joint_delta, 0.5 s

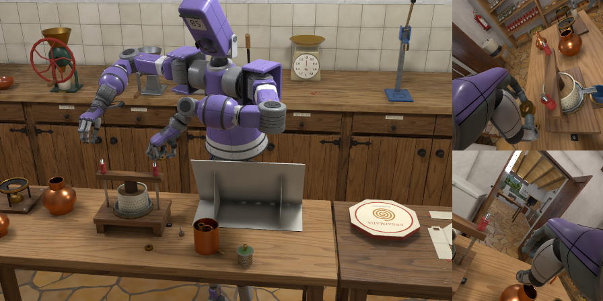R joints 96 95 -99 123 47 -17 41, 450 -330 1102, 43 15 -89, 86 24 46, 32, tips 15 23 125, 24 70 126, 6 70 125, -10 40 66. L joints 101 45 -88 121 65 -64 46, 435 45 1112, 1 0 -100, -81 59 -1, 14, tips 18 -26 107, 18 -66 108, 6 -45 64, -10 -42 56. Torso joints 523. Base. Camera 1653 1230 1959, -72 -54 -43, -59 81 -2

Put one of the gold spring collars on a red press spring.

R500501501500502501498501t500501500i500500500m500500500r500500499 L495418495479447454601486t500492497i501509496m500500500r500501500 B500500500
